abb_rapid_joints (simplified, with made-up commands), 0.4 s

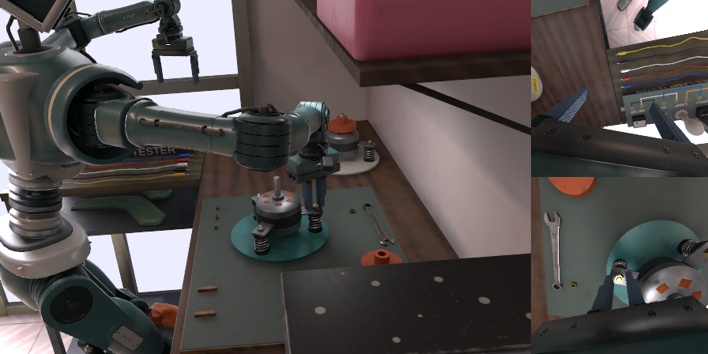R joints 86 69 -98 101 -94 78 136, 436 -374 893, 0 -1 -100, -97 23 0, 22. L joints 102 44 -86 96 -80 101 -100, 473 204 1082, 0 0 -100, -45 89 0, 110. Torso joints 401. Base. Camera -297 -1071 1455, 58 69 -44, 74 -67 -6
T_ROB_R: MoveAbsJ [85.7,69.5,-98.4,101.2,-94.3,78.3,135.8], v10, fine, tool0;
T_ROB_R: g_MoveTo 21.7;
T_ROB_L: MoveAbsJ [102.1,43.5,-85.9,95.7,-80.0,101.4,-99.8], v10, fine, tool0;
T_ROB_L: g_MoveTo 110.0;
Set_torso [401.0];
Set_base [0.0,0.0,0.0];

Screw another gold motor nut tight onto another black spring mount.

T_ROB_R: MoveAbsJ [88.4,69.5,-100.9,101.5,-93.7,78.0,84.7], v30, fine, tool0;
T_ROB_L: MoveAbsJ [102.4,43.4,-85.7,95.4,-79.7,101.7,-99.9], v10, fine, tool0;
Set_torso [397.2];
Set_base [0.1,0.1,0.0];
